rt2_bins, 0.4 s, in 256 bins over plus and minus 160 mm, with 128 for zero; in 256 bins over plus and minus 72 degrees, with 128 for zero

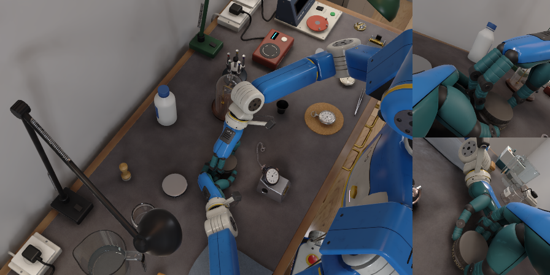R 470 -92 33, 0 0 -100, 34 94 0, 50, tips 10 11 124, 24 77 125, 7 76 124. L 473 -82 13, -19 -91 -36, -98 21 0, 34, tips 12 -11 124, 15 -75 125, 6 -45 62. Camera 270 595 1309, 19 -50 -85, -94 -34 -1

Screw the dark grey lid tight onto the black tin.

0 127 128 128 127 128 124 165 131 143 122 127 120 126 127 122 126 128 128 128 128 128 128 206 128 130 128 127 125 128 128 128 128
